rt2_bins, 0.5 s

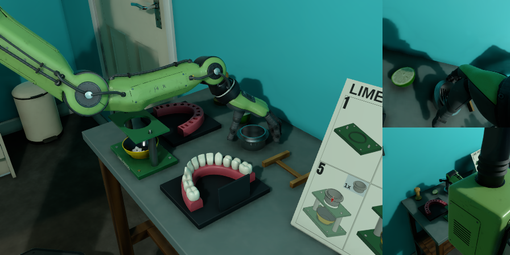R 641 -404 25, 1 0 -100, 81 -59 1, 96, tips 15 -10 124, 21 104 125, 4 104 125, -13 105 122. Base. Camera 24 -1061 589, 47 72 -51, 81 -58 -7

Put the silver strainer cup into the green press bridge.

0 128 128 128 128 128 128 21 128 130 128 128 120 129 128 121 128 128 120 127 128 128 128
